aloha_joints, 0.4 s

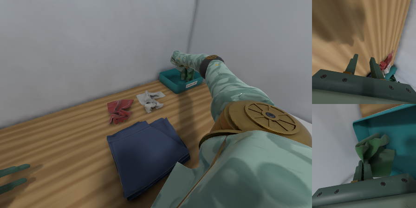R joints 103 68 -107 41 -157 74 169, 471 -858 927, -5 -85 -53, 25 51 -83, 3. L joints 95 48 -95 98 -94 48 59, 588 130 852, 26 -60 -76, 39 -65 65, 35. Torso joints 220. Base. Head -52 42. Camera 171 -66 1260, 46 -59 -67, -79 -61 0
[1.665, 0.844, -1.653, 1.714, -1.645, 0.840, 1.032, 0.32, 1.804, 1.193, -1.873, 0.719, -2.738, 1.286, 2.942, 0.03, 0.220, 0.000, 0.000, 0.000, -0.909, 0.732]

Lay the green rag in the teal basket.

[1.665, 0.844, -1.653, 1.714, -1.646, 0.840, 1.032, 0.32, 1.783, 1.208, -1.826, 0.785, -2.626, 1.340, 2.922, 0.00, 0.220, 0.000, 0.000, 0.000, -0.907, 0.732]
